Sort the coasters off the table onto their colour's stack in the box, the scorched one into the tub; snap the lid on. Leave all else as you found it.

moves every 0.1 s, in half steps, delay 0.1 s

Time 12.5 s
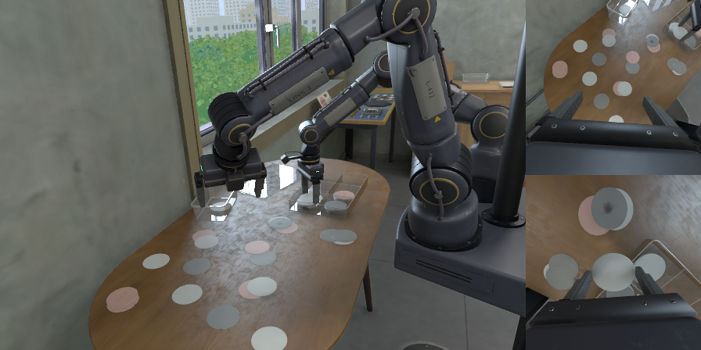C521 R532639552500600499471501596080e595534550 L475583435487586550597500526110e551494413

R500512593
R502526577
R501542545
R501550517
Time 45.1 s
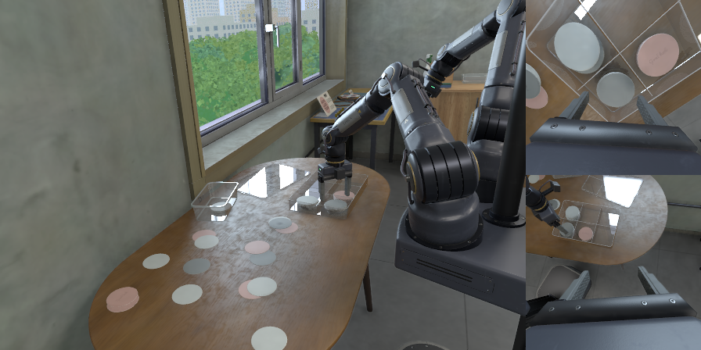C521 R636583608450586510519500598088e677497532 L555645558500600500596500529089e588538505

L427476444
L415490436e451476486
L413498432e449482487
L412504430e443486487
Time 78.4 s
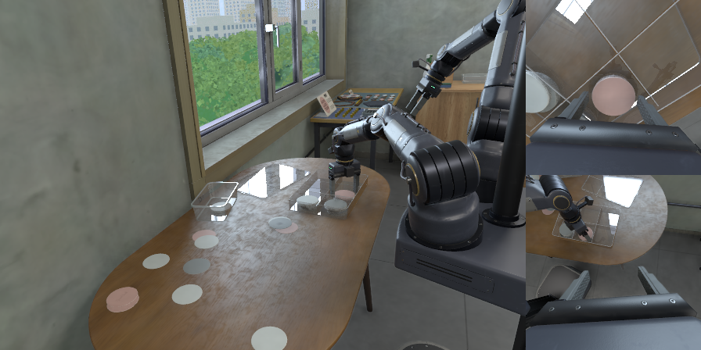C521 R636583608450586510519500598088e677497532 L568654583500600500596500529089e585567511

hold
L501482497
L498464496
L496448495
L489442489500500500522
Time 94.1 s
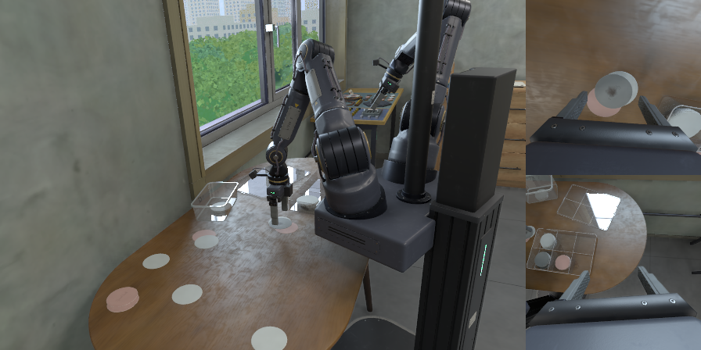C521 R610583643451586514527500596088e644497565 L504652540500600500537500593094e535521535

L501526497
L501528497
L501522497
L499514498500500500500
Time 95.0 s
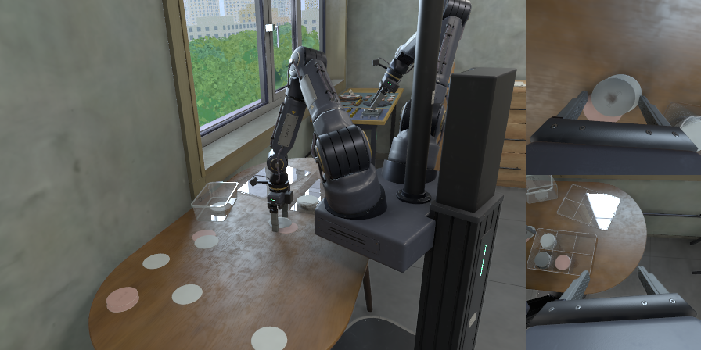C521 R610583643451586514527500596088e644497565 L504658540500600500537500593094e530526538

hold
hold
hold
hold
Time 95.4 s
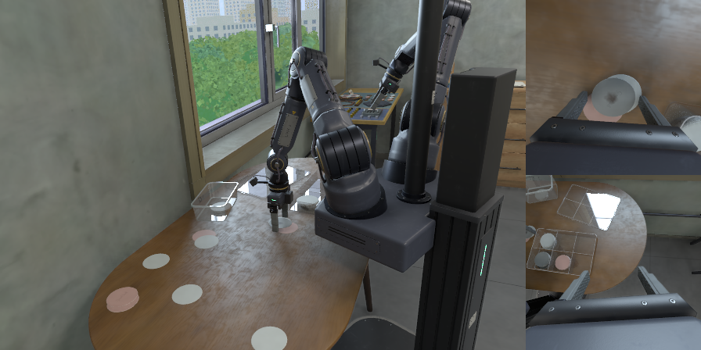C521 R610583643451586514527500596088e644497565 L504658540499600500537500593094e530526538

hold
hold
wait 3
L497496499
L494482500
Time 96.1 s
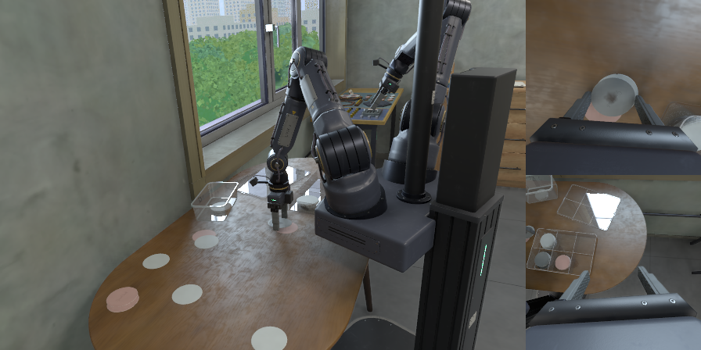C521 R610583643451586514527500596088e644497565 L504658540500600500537500593080e530526538

L480462510
L465450519
L448444532e526490496
L434440540e515498500
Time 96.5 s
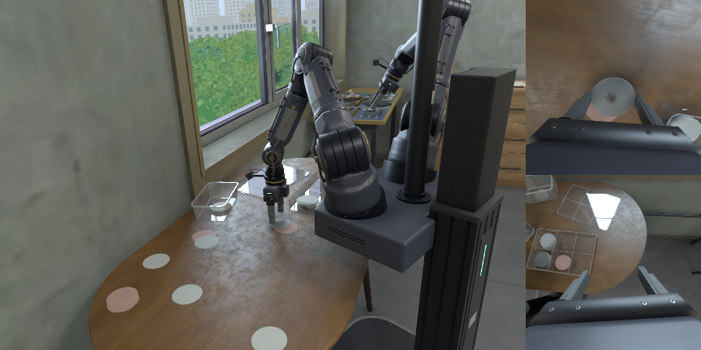C521 R610583643451586514527500596088e644497565 L500651543500600500537500593080e535523536

L428444545e501504502
L424450547e484510504
L420456548e473516509
L419464549e463524511
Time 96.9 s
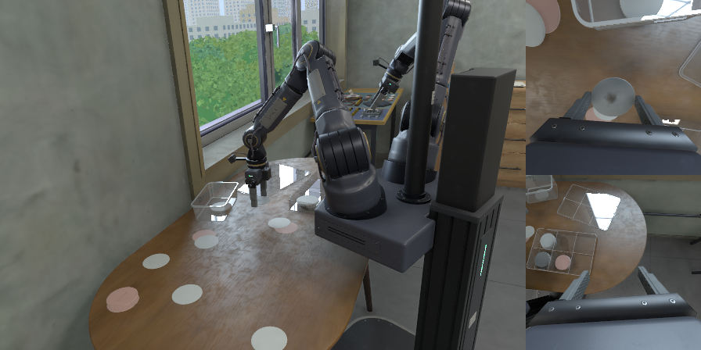C521 R610583643451586514527500596088e644497565 L485639553500600500537500593080e535523536

L418476552e452534514
L416484552e445542514
L414492553e439552515
L416502552e434562512
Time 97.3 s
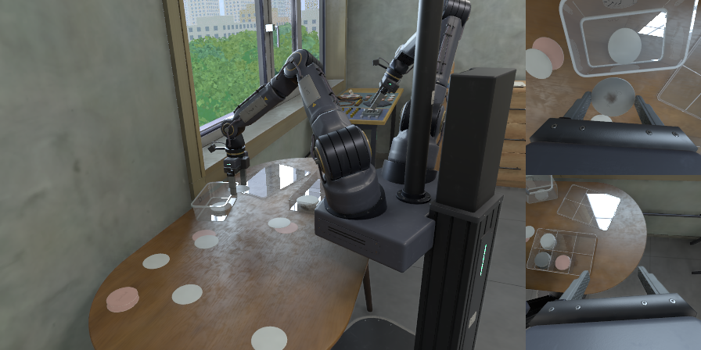C521 R610583643451586514527500596088e644497565 L467633565500600499537501593080e525530539

L426516546e437566509
L438528539
L462548524
L486566508
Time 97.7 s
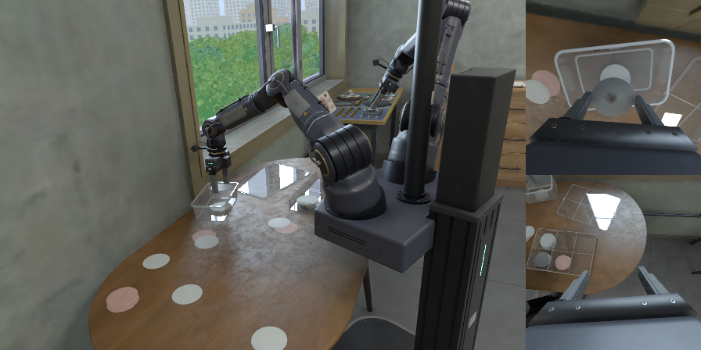C521 R610583643451586514527500596088e644497565 L450637576500600499537501593080e512544541

L498570501
L499562498
L501546497
L501528497502500499509
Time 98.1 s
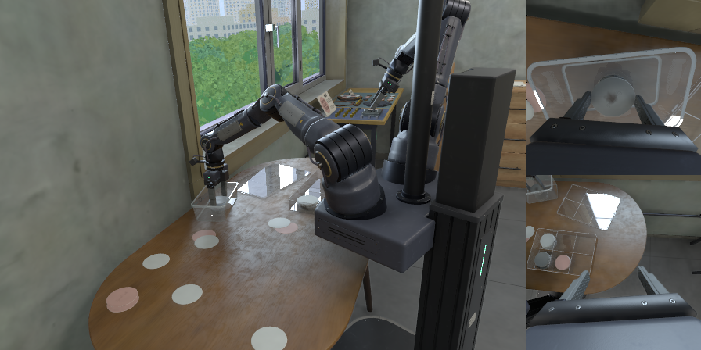C521 R610583643451586514527500596088e644497565 L448651577500600500537501593080e507554542

L499514498
hold
hold
hold
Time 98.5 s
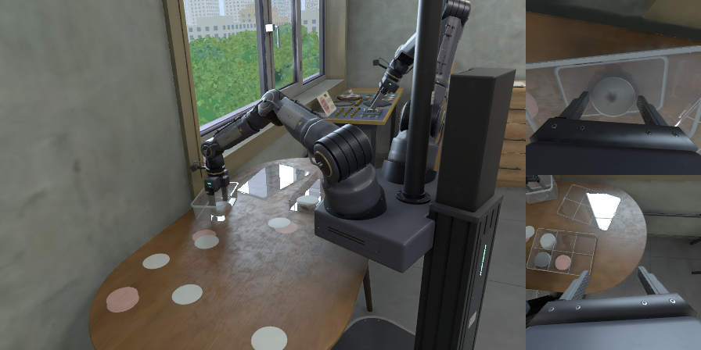C521 R610583643451586514527500596088e644497565 L448655577500600500537500593089e506557542

hold
L501480497
L501460497e510482502
L501436497
L503422497
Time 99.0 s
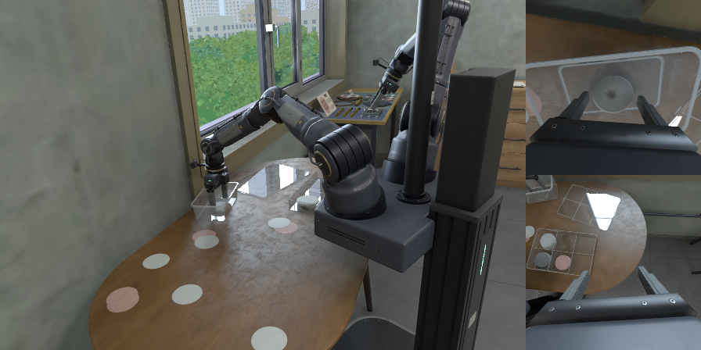C521 R610583643451586514527500596088e644497565 L448651577500600500537500593089e508554543

L511422491500502500500
L526438480500506500522
L549462467498516501500
L570478454500528500500e558438493
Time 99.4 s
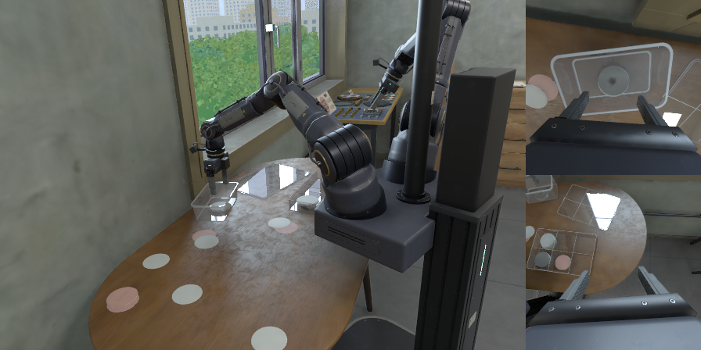C521 R610583643451586514527500596088e644497565 L451636575500600500539500592089e512542541

L578492448500534500500
L578500448500536500500
L580506447499538498500
L576510449497536499500
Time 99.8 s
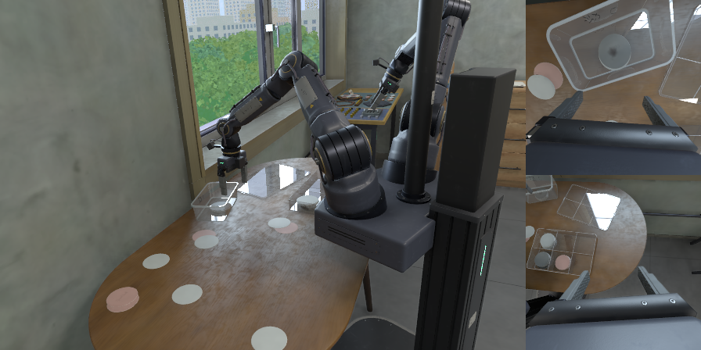C521 R610583643451586514527500596088e644497565 L467633565500600501560500580110e524528538

L576518449498536501500
L574524450500538500500e523470482
L572530450500538500500e514478486
L571536451500536500500e504484488
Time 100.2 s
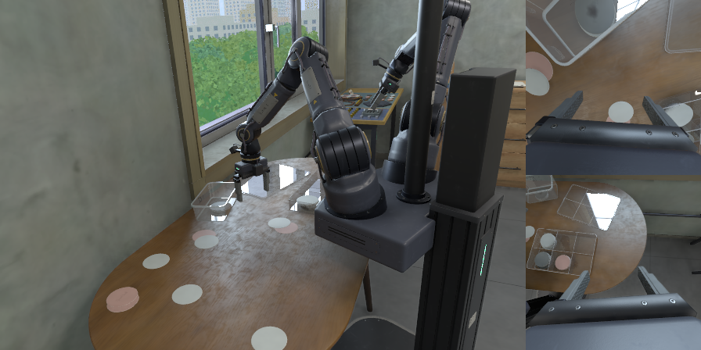C521 R610583643451586514527500596088e644497565 L484637554500600500580500560110e531519533

L568542454500530500500e495492493
L563546459499524498500e487502499
L545542468499514498500
L525534481
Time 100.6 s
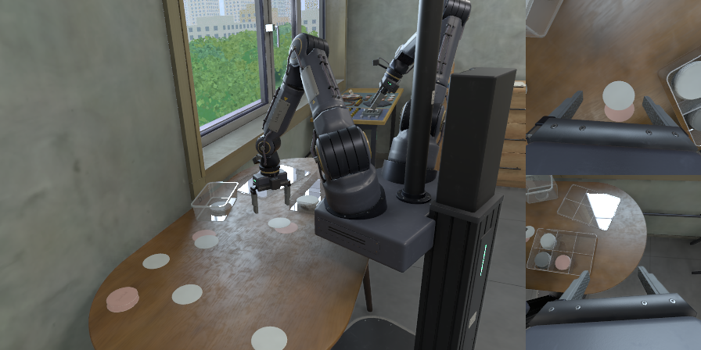C521 R610583643451586514527500596088e644497565 L499647545500600500592500539110e530517531

L512522488
hold
hold
hold
